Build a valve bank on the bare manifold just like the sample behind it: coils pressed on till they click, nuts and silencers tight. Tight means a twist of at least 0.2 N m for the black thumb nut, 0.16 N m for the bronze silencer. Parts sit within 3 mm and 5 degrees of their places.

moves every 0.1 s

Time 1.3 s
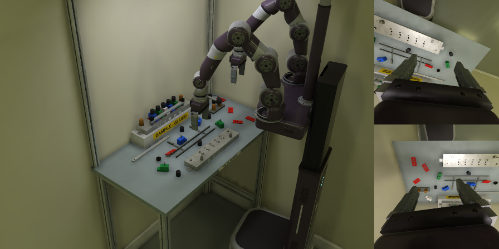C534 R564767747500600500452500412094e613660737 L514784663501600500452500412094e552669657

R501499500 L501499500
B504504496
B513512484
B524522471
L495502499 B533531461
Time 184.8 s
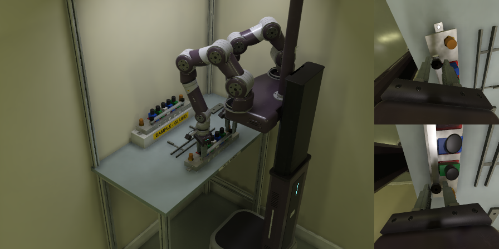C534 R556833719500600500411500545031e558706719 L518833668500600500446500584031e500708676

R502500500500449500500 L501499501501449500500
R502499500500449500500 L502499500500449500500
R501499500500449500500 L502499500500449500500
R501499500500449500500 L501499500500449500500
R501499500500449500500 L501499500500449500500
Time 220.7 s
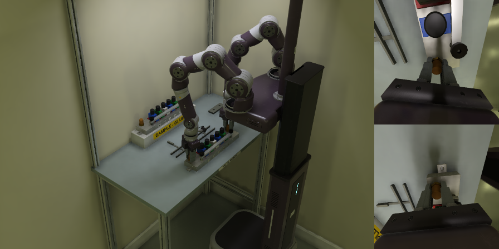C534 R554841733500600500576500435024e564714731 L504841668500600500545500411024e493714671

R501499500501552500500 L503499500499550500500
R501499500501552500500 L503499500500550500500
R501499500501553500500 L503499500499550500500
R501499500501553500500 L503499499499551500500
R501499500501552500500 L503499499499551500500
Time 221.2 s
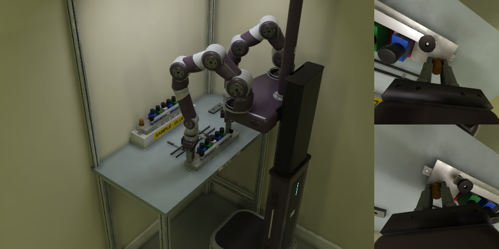C534 R554841733500600500484500401024e563714731 L504841668500600500452500412024e493714671

R501499500501552500500 L503499499499550500500
R501499500501553500500 L503499499499550500500
R501499500501553500500 L503499499499550501500
R501499500501552500500 L502499499499550501500
R501499500501552500500 L502499499499550501500
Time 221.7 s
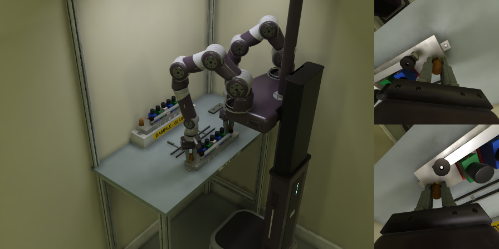C534 R554841733500600500407500462024e563714731 L504841668500600501401500489024e493715671

R501499500501553500500 L502499499499550501500
R501499500501553500500 L502499499499550501500
R500499500501553500500 L502499499499550501500
R500499500501552500500e499500500 L502499499499550501500
R500499500501551500500e500500500 L501499499499549501500
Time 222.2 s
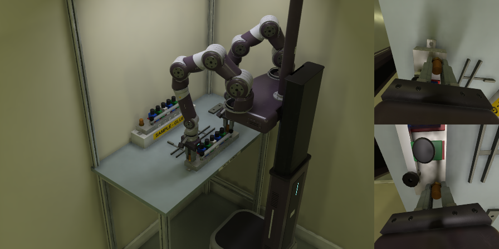C534 R554841733500600500420500560024e564714731 L504841668501600500434500575024e493715671

R500499500501549500500e493500500 L501499499500547501500
R500499500500546500500 L501499499500544501500
R500499500500532500500e495499501 L501499499500530501500
R500499500500513500500e492499501 L501499499500513501500
Re498500501
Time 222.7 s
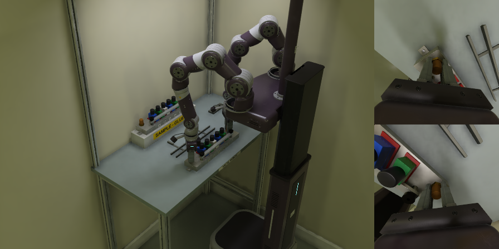C534 R554841733500600500476500597024e563714731 L504841668501600500493500600024e493715671

Re499500501
Re499500501
Re494499501
Re494499501
hold
hold
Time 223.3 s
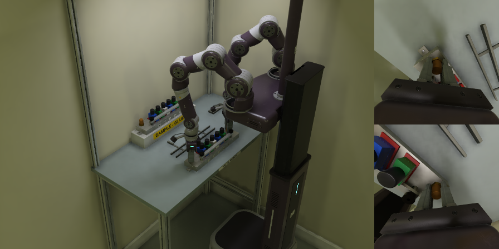C534 R554841733500600500476500597024e563714731 L504841668501600500493500600024e493715671

R500499500500495500511 L501499500500496501511
R500499500500477500500 L501499500500477501500
R502499500500458500500 L501499499500458500500
R502500500500450500500 L501499500500450500500
R501500500500449500500 L501499500500449500500
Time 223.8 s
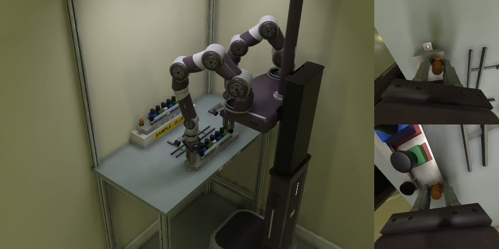C534 R554841733500600500430500571035e562714731 L504841668500600500443500582035e493715671

R501499500500449500500 L501499500500449500500
R501499500499449500500 L501499500500449500500
R501499500499449500500 L501499500501449500500
R501499500500450500500 L501499500501449500500
R502499500500450500500 L501499500500449500500
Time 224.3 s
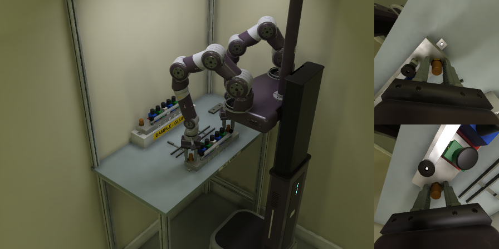C534 R554841733500600500402500481035e561714731 L504841668500600500400500498035e493715671

R502500500500449500500 L502499500500449500500
R501500501500449500500 L502499500500449500500
R501499500500450500500 L501499500500449500500
R501499500500450500500e495500501 L500499501501449500500
R501499500500449500500e500500500 L501499500501449500500
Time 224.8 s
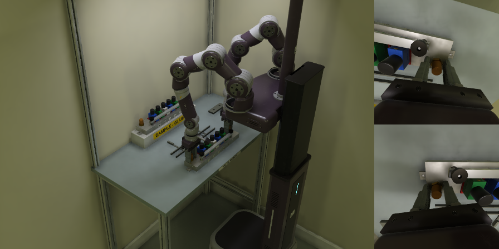C534 R554841733500600500462500407035e563714731 L504841668500600500447500415035e494715671

R501499500500450500500e502500499 L501500500501449500500
R501499500500450500500e501500500 L502499500501449500500
R501500500500450500500e500500500 L502499500500449500500
R501500500500450500500e499501500 L501499500500449500500
R501499500499450500500e499500500 L501499500501450500500
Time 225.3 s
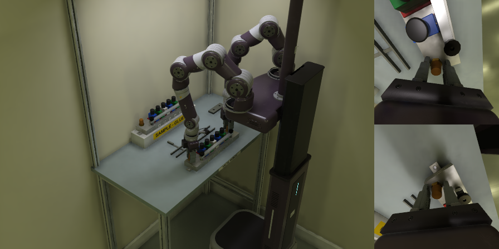C534 R554841733500600501556501417035e563714731 L504841668500600499541500409035e494715672

R501499500499450500500e500500500 L501499500501449500500
R502500500500450500500e500500499 L501499500501449500500
R501499500500449500500e501501499 L501499500501449500500
R501499500500450500500e500500500 L501499500500449500500
R501499500500450500500e501501499 L501499500500449500500
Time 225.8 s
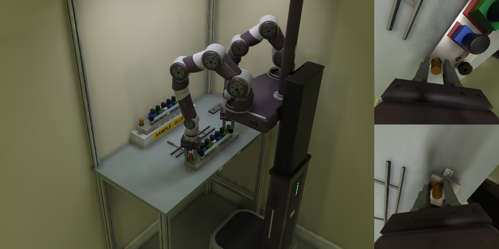C534 R554841733500600500600500501035e563714731 L504841668500600500599500484035e494715671

R501500500500450500500e500500500 L501500500501449500500
R501500500500450500500e500500500 L501499500501449500500
R501499500500450500500e501500500 L501499500500449500500
R501499500499457500465e501500500 L501499500500457500465
R501499500500493500500e501501500 L502499500500493500500
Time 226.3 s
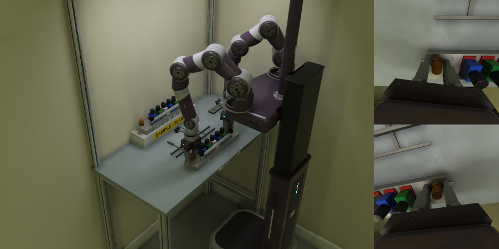C534 R554841733500600501558500581029e563714731 L504841668500600500571500570026e493715671

R501499500500532500500e501501500 L502499500500531500500
R501499500500549501500e501500501 L502499500500549501500
R501499499500552500500e501501500 L502499500499552501500
R501499499500552500500e500501500 L502499500499551500500
R501499499500552500500e501501500 L502499500500551500500
